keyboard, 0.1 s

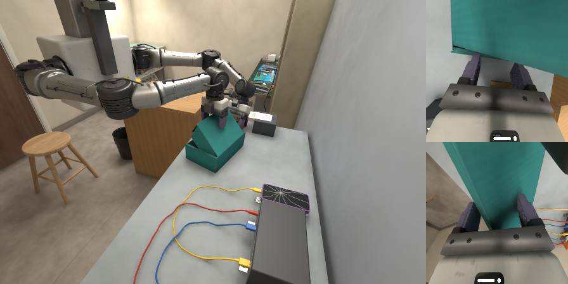R 23 391 711, 1 100 -1, 83 -1 -56, 73. L 115 458 810, -27 88 -39, -82 0 57, 59. Base. Camera 1336, 3 57 82, 100 -5 0

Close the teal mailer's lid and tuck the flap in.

R> a1 f8 w1 k1 l2 x1
